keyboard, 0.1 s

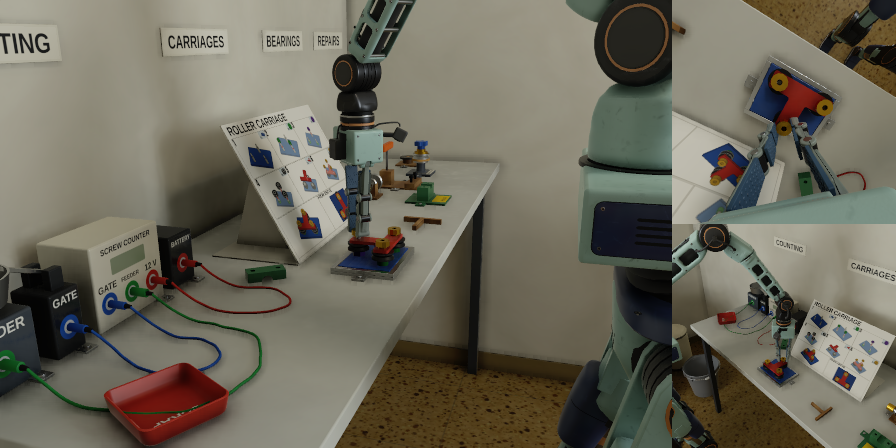R 34 328 1141, -1 100 0, 39 1 -92, 24. Base. Camera 1206, -1 28 96, 100 3 0

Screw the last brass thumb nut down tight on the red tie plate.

> e12 x11
